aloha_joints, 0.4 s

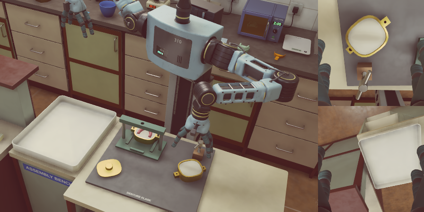R joints 2 133 24 104 -41 98 117, 366 -310 377, 0 0 -100, 0 100 0, 112, tips 19 -66 131, 19 66 131, -19 66 131, -19 -66 131. L joints 115 81 -111 124 -93 86 -31, 418 329 148, 16 4 -99, 29 -96 1, 112, tips 19 66 131, 19 -66 131, -19 -66 131, -19 66 131. Torso joints 698. Base. Camera 1216 701 1036, -64 -43 -63, -60 80 7
[2.004, 1.418, -1.930, 2.164, -1.621, 1.498, -0.538, 1.00, 0.019, 0.066, 0.131, 0.019, -0.066, 0.131, -0.019, -0.066, 0.131, -0.019, 0.066, 0.131, 0.031, 2.328, 0.412, 1.816, -0.719, 1.713, 2.036, 1.00, 0.019, -0.066, 0.131, 0.019, 0.066, 0.131, -0.019, 0.066, 0.131, -0.019, -0.066, 0.131, 0.698, 0.000, 0.000, 0.000]

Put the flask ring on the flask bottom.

[1.848, 1.325, -1.989, 2.140, -1.822, 1.448, 0.214, 1.00, 0.019, 0.067, 0.131, 0.019, -0.067, 0.132, -0.019, -0.067, 0.132, -0.019, 0.066, 0.132, 0.032, 2.328, 0.412, 1.817, -0.719, 1.714, 2.037, 1.00, 0.019, -0.066, 0.131, 0.019, 0.066, 0.131, -0.019, 0.066, 0.131, -0.019, -0.066, 0.131, 0.698, 0.000, 0.000, 0.000]
